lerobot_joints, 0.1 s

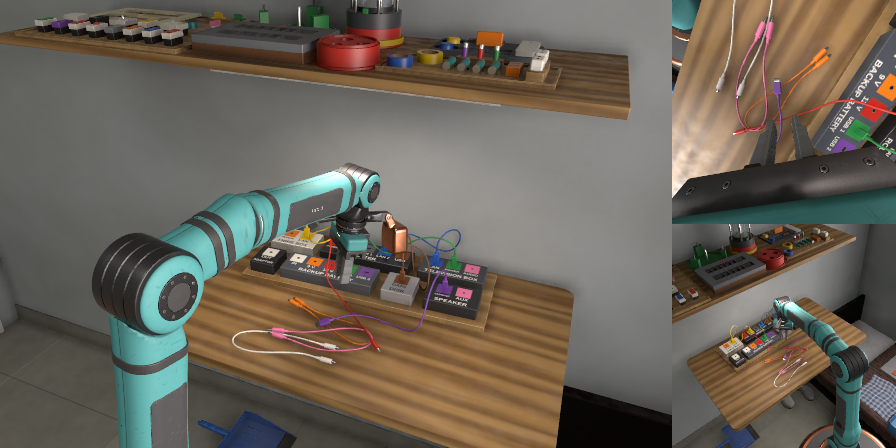R joints -2 2 99 5 85 36, 654 44 129, -11 8 -99, 56 83 0, 22. Base. Camera -248 -594 864, 71 52 -48, 59 -81 1
{"j1.pos": -2.4, "j2.pos": 2.2, "j3.pos": 98.7, "j4.pos": 4.8, "j5.pos": 85.0, "j6.pos": 35.6, "grip.pos": 20, "forward.pos": 0.0, "left.pos": 0.0, "turn_left.pos": 0.0}

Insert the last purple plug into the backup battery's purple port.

{"j1.pos": -0.9, "j2.pos": 3.3, "j3.pos": 101.3, "j4.pos": 8.1, "j5.pos": 85.5, "j6.pos": 37.4, "grip.pos": 20, "forward.pos": 0.0, "left.pos": -0.1, "turn_left.pos": 0.0}
